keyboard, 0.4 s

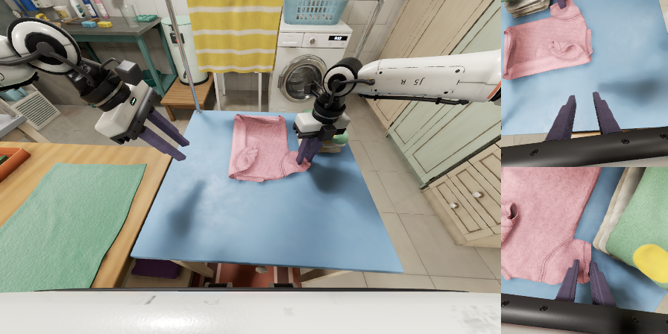R 175 416 355, -5 100 0, 98 5 20, 21. L -182 317 307, 38 92 12, -2 14 -99, 35. Base. Head 0 52. Camera 1229, 0 79 61, 100 0 0

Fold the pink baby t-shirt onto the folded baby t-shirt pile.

R> a2 w1 x9
